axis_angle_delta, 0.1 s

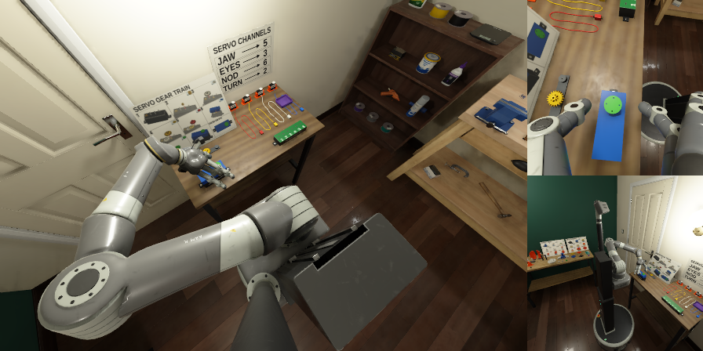R 467 89 118, 5 -56 -83, -99 -13 3, 81, tips 0 -53 175, 30 122 159, 0 51 178, -30 122 159. Base. Camera -7 123 821, 38 -24 -89, -54 -84 0

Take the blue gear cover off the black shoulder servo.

position: 0.0 2.3 -1.1; rotation: 0.25 0.11 -0.96 3.4; gripper: 8.2; thumb: 0.0 -0.1 0.0; index: 0.0 0.3 -0.3; middle: 0.0 0.0 0.0; ring: 0.0 0.3 -0.3
base: 0.0 0.0 0.0
